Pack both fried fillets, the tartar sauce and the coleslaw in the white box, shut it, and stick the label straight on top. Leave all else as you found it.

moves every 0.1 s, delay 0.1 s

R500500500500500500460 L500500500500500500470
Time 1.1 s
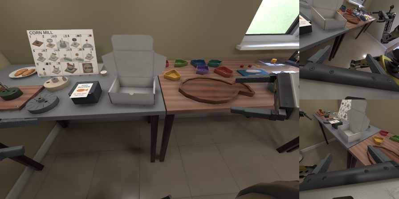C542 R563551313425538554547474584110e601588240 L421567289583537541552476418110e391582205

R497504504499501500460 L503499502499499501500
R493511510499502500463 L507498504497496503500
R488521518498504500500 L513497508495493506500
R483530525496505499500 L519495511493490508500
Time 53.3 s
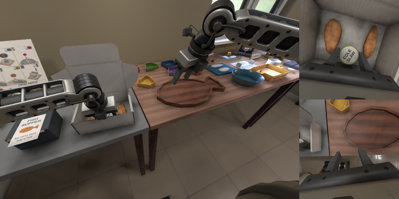C542 R530560344482594529585500552054e604523299 L453598327493596528597500525055e398541271

hold
hold
L500500500500500500506
hold
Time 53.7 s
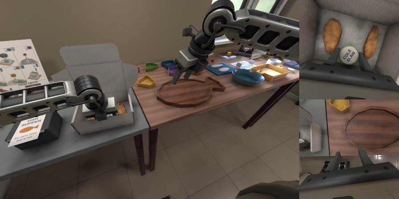C542 R530560344482594529585500552054e604523299 L453599327493596528597500525061e398542271

hold
hold
L500495500
L500485500
L500472500
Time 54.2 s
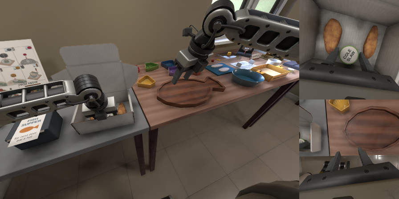C542 R530560344482594529585500552054e604523299 L453594327493596528597500525061e398540271

L500461500
L498453500
Re500500500 L495450499e498473499
L484458498501499501500e490477491
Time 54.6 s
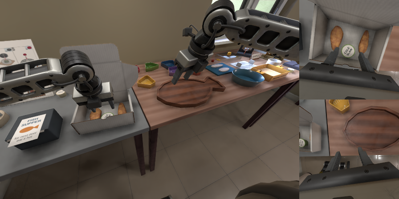C542 R530560344482594529585500552054e604523299 L452577327493596528597500525061e397531271

L466473497503499501500e480487480
R500500500 L453486496503499501500e473494471
L448492496503499501500e472500467
L449494496504499501500e473502464
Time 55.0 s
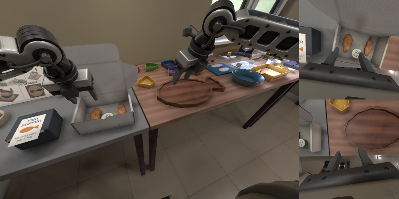C542 R530560344482594529585500552054e604523299 L435568325491594532596500527061e387527260

L448495495504499501500
L447495495504499502500
L448495496504499502500
L449495500504499501500
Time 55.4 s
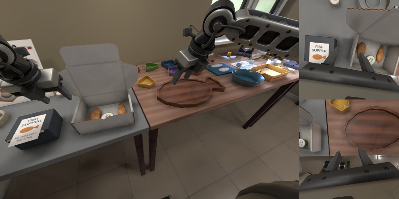C542 R530560344482594529585500552054e604523299 L412566323489592538596500528061e378529244

L449495506504498501500
L452496517504498502500
L457497528504499502500
L463498537504499502500
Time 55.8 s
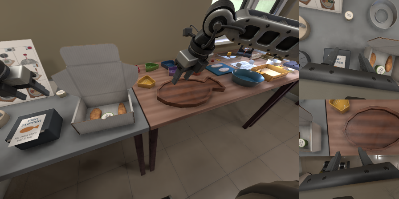C542 R530560344482594529585500552054e604523299 L392565330486589543595500530061e376530240

L470498543504499502500
Re500500500 L476499547504499501500e514497531
L478500549504499501500
L482506548505498502500
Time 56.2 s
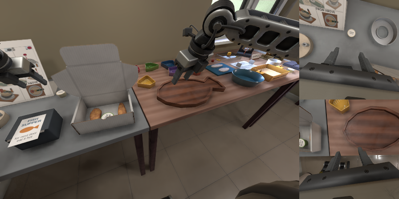C542 R530560344482594529585500552054e604523299 L380564349484587547595500531061e382529252

L490518544505498502500
L497525536504499502500
L501525526503499501500
L503518516
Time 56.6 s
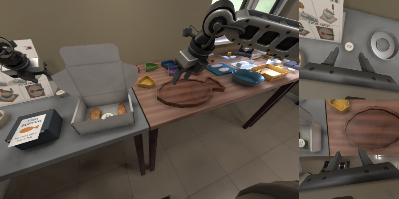C542 R530560344482594529585500552054e604523299 L377574365482584551594500534061e390533264

L503511509502500501500
L502505504
hold
L501501501
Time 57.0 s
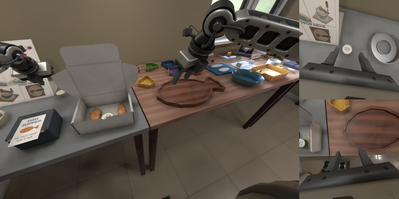C542 R530560344482594529585500552054e604523299 L377576366481583553594500533061e391535265

hold
hold
hold
L499508502500499500500
L497518505500498500500
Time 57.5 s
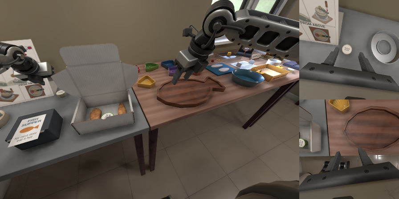C542 R530560344482594529585500552054e604523299 L377577367481583553594500534061e392535266

L495530508500497500500
L494535510500497500500
L496533509
L497525508500499500500
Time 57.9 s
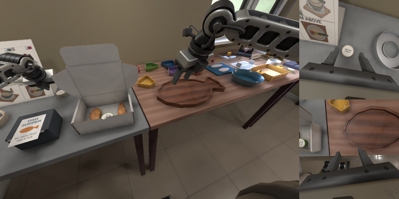C542 R530560344482594529585500552054e604523299 L375589370479583552593500537061e398541271

L497520506
L498517505
L498512504
L499508502
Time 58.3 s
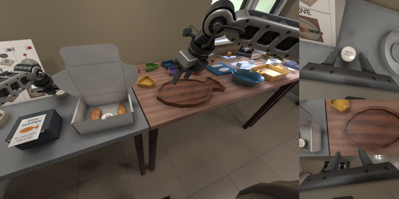C542 R530560344482594529585500552054e604523299 L374598373479583552593500538061e404544275

hold
hold
hold
hold
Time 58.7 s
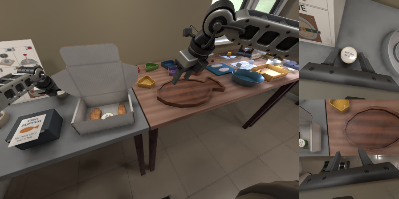C542 R530560344482594529585500552054e604523299 L374599373479583552593500538061e404544275

L500500500500500500481
hold
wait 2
L500498500
L500490501500500500497
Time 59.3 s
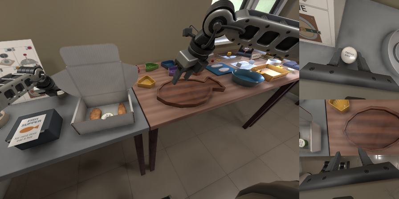C542 R530560344482594529585500552054e604523299 L374599373479583552593500538044e404544275

L500480500
L500470499
L500463497
L501459491
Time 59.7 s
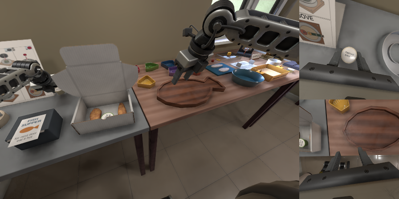C542 R530560344482594529585500552054e604523299 L374587373479583552593500538044e401539273

L502458483500501500500
L502460474
L505463466500502499500
L510470459
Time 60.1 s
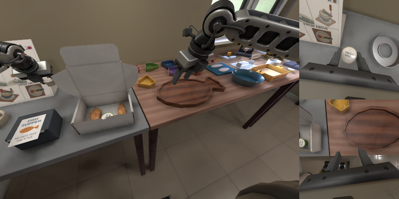C542 R530560344482594529585500552054e604523299 L375572364479583552593500537044e388532261

L515478455500502500500
L519488453
L522496453499502500500
L526500454499502499500
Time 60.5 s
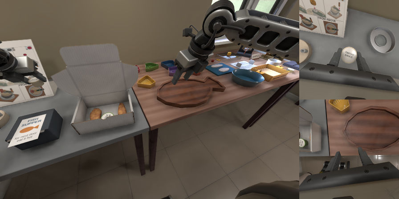C542 R530560344482594529585500552054e604523299 L382564345480582553594501534044e377531244

L530502456
L538504466500502499500e494498480
L546505478
L550506494499502500500
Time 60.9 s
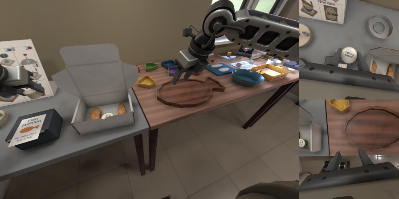C542 R530560344482594529585500552054e604523299 L399565328482582554595500532044e374530236

L552507508499502500500
L552508516499502499500
L551507518500502499500
L550507519500502500500e523498540
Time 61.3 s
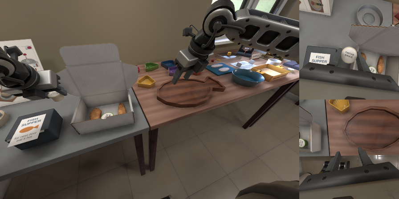C542 R530560344482594529585500552054e604523299 L418567332484583553596500530044e381531251

L550507519500502500500
L549506519500502500500
L546507517
L538505514500501500500
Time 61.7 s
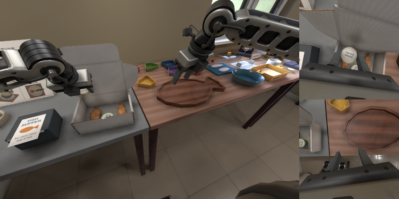C542 R530560344482594529585500552054e604523299 L439570340485583554596500527044e393531267

L529504511
L518502507500501499500
L509501504
L503500502
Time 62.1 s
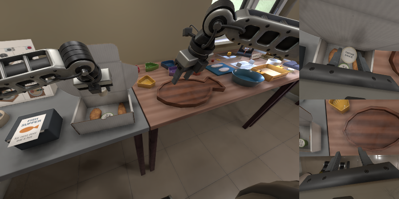C542 R530560344482594529585500552054e604523299 L450572344486583553597500526044e399532273

hold
L501500500
hold
hold
hold
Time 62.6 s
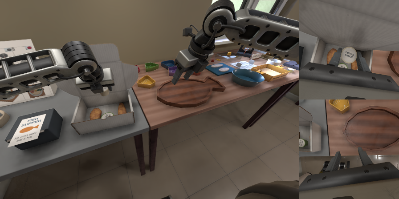C542 R530560344482594529585500552054e604523299 L451572344486583554597500526044e400532273

L500509500
L500519500
L500530500
L500536501
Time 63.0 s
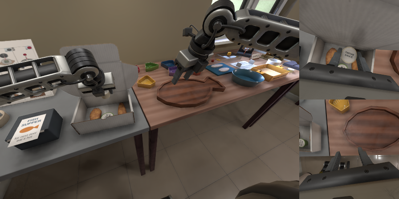C542 R530560344482594529585500552054e604523299 L451579344486583554597500526044e400536273

L499539500
L500536500e501514499
L500528500
L500519500
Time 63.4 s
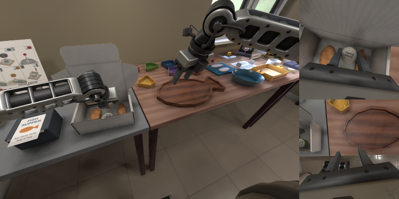C542 R530559344482594529585500552054e604523299 L451594345486583554597500526044e400542273

L500512499
L500508500
hold
hold
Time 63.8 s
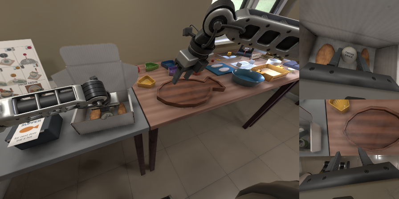C542 R530559344482594529585500552054e604523299 L451598345486583554597500526044e401544273

hold
R496497502499497500482 L500500500500500501507
R492494504499493499500 L500498500
R488491507499489497500 L500489500
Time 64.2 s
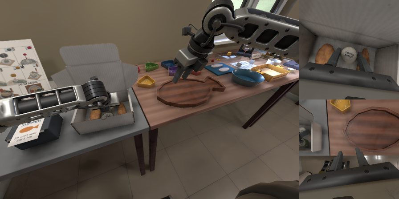C542 R528558345481594527582499558036e603522301 L451597344485583554597501526051e401544273

R485488509499486496500 L500478500
R482486510499484496500e480488514 L500463500
R482485511499483496500 L499453499
R481486511498483496500 L497447498500502500500
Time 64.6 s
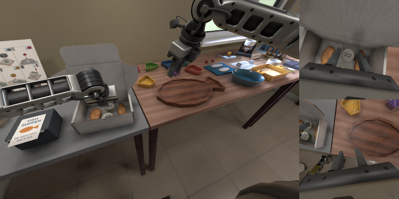C542 R521553349482596522568496573036e594519307 L451583344485583554597500526051e400537273

R480488510498483496500 L492449496500506500500
R479489509499483496500 L484458493499512500500
R479491509499483496500 L477469489498516501500
R478493509499483496500 L474477487498518501500
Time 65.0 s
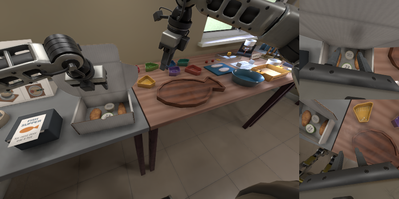C542 R513548353483597515547495588036e583515313 L444565341493584554599501510051e392529267

R477495509498483496500 L474479487498519501500
R476496508498483496500 L473480486498519501500
R476498507499483496500 L473480486498519502500
R476499508499483496500 L474480486498519502500
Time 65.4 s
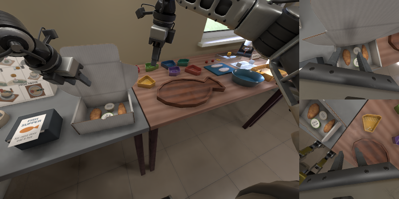C542 R502546357486599508522495597036e569513317 L433556335507585552598503482051e383527254

R476499508499483496500 L474480487498520501500
R475498508499483496500 L473480487498520501500
R476498508499483495500 L473480486497519502500
R476498508499484496500 L474481486497519502500
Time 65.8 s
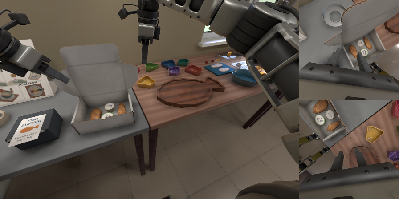C542 R491546361492600502494498600036e553512318 L420546329521587544588504452051e378526246

R477499508499484496500 L474483487498519501500
R481499506499487497500 L475487491498519501500
R486499504499490498500 L477492496498519502500
R492499503500494499500 L480498503498519502500
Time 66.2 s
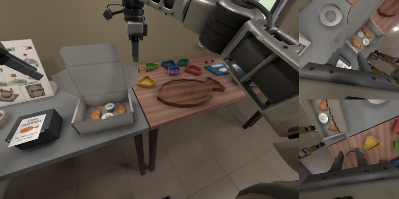C542 R484545363496600499477500597036e537510316 L411542325530589536573503432051e378525243

R496500502500497499500 L481504508498519502500
L482510513498519501500
L483515518498519501500
R500500501 L485520522498519502500
